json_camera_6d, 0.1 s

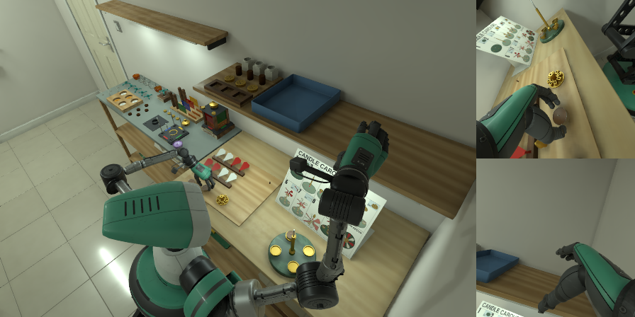R 266 -28 648, 23 -8 97, 51 -84 -19, 96, tips 15 -12 123, 21 106 124, 4 106 125, -13 107 122, -28 104 102. L -173 145 1446, 8 71 70, -88 -28 39, 43, tips 15 -18 124, 24 -76 125, 7 -76 125, -10 -40 66, -21 -39 60. Base. Camera 1133, -9 -71 -70
{"right": {"position": [0.266, -0.028, 0.648], "rotation": [-0.826, -0.541, 0.155, 0.512, -0.837, -0.194], "gripper": 0.096, "thumb": [0.015, -0.012, 0.123], "index": [0.021, 0.106, 0.124], "middle": [0.004, 0.106, 0.125], "ring": [-0.013, 0.107, 0.122], "little": [-0.028, 0.104, 0.102]}, "left": {"position": [-0.173, 0.145, 1.446], "rotation": [-0.471, 0.650, -0.597, -0.878, -0.280, 0.388], "gripper": 0.043, "thumb": [0.015, -0.018, 0.124], "index": [0.024, -0.076, 0.125], "middle": [0.007, -0.076, 0.125], "ring": [-0.010, -0.040, 0.066], "little": [-0.021, -0.039, 0.060]}, "base": [0.000, 0.000, 0.000]}

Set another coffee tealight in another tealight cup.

{"right": {"position": [0.266, -0.028, 0.648], "rotation": [-0.826, -0.542, 0.154, 0.512, -0.837, -0.194], "gripper": 0.096, "thumb": [0.015, -0.012, 0.123], "index": [0.021, 0.106, 0.124], "middle": [0.004, 0.106, 0.125], "ring": [-0.013, 0.107, 0.122], "little": [-0.028, 0.104, 0.102]}, "left": {"position": [-0.174, 0.149, 1.449], "rotation": [-0.470, 0.651, -0.596, -0.878, -0.280, 0.387], "gripper": 0.043, "thumb": [0.015, -0.018, 0.124], "index": [0.024, -0.076, 0.125], "middle": [0.007, -0.076, 0.125], "ring": [-0.010, -0.040, 0.066], "little": [-0.021, -0.039, 0.060]}, "base": [0.000, 0.000, 0.000]}
